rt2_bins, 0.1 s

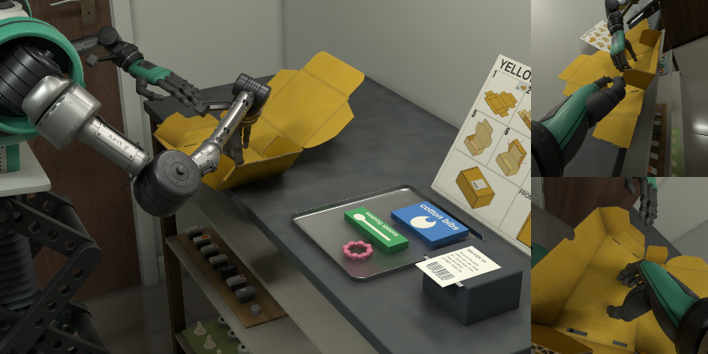R 483 -39 837, 1 -1 -100, 8 100 -1, 54, tips 15 13 125, 21 84 125, 5 80 125, -13 82 122, -28 85 109. L 415 216 870, 14 -26 -96, -53 80 -29, 38, tips 54 -89 72, 26 -138 103, 4 -147 109, -17 -140 103, -37 -122 88. Base. Camera -190 -1657 1679, 37 81 -45, 90 -44 -3

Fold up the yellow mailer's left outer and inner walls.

0 128 128 128 128 128 128 113 128 128 128 128 128 128 128 128 128 128 128 128 128 128 128 119 140 124 115 118 123 154 128 128 128 128 128 128 128 128 128 128 128 128 128 128 128 128 128 128
